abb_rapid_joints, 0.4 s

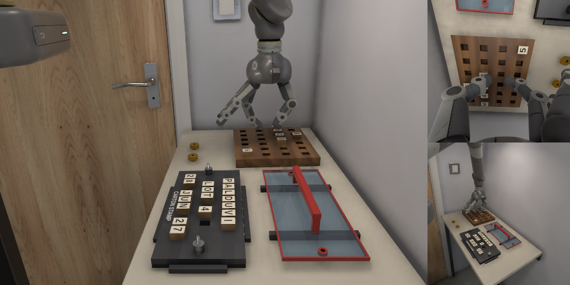R joints -3 56 22 93 -43 43 -138, 608 190 95, -1 -1 -100, -98 19 0, 26, tips 0 -26 175, 30 124 157, 0 23 177, -30 122 159. Torso joints 950. Camera 347 -590 354, 13 92 -36, 99 -16 -4
MoveAbsJ [-3.1,56.5,21.8,93.4,-42.6,42.8,-138.1], vmax, fine, tool0;
g_MoveTo 25.7;
Set_thumb [0.0,-26.1,175.2];
Set_index [30.3,124.0,157.4];
Set_middle [0.0,22.9,177.4];
Set_ring [-30.3,122.0,159.5];
Set_torso [949.7];

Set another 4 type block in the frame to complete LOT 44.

MoveAbsJ [-9.8,65.1,21.9,75.7,-42.4,51.6,-142.2], vmax, fine, tool0;
g_MoveTo 28.9;
Set_thumb [0.0,-27.4,175.3];
Set_index [30.3,125.0,156.4];
Set_middle [0.0,25.1,177.9];
Set_ring [-30.3,125.0,157.1];
